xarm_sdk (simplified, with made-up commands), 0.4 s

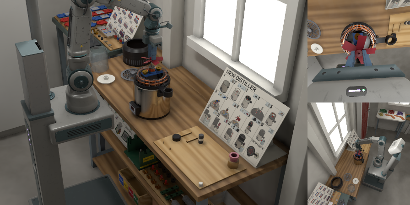R 426 1 312, -2 -1 -100, 5 -100 1, 23. Base. Camera -460 -1819 1363, 37 75 -55, 90 -44 0
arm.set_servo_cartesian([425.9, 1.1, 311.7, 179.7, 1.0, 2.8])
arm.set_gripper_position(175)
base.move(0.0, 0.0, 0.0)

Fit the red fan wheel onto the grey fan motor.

arm.set_servo_cartesian([426.2, 2.0, 300.6, 179.7, 0.9, 2.8])
arm.set_gripper_position(75)
base.move(0.0, 0.1, 0.0)
